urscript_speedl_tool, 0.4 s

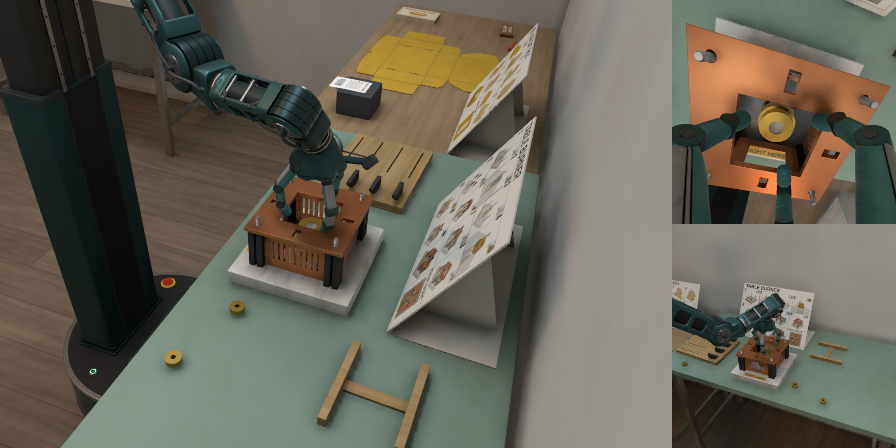R -5 638 841, -2 100 -2, -56 -3 -83, 79, tips 0 -50 152, 38 22 152, -43 25 152. Base. Camera 768, 3 62 78, 100 -5 0

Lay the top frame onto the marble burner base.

speedl(in_tool([-0.002, -0.001, 0.002, 0.00, 0.00, 0.00]), a=5)
rq_move(25)
set_thumb([0.000, 0.057, 0.015])
set_index([-0.098, -0.056, 0.030])
set_middle([0.087, -0.052, 0.029])
set_base([0.000, 0.000, 0.000])
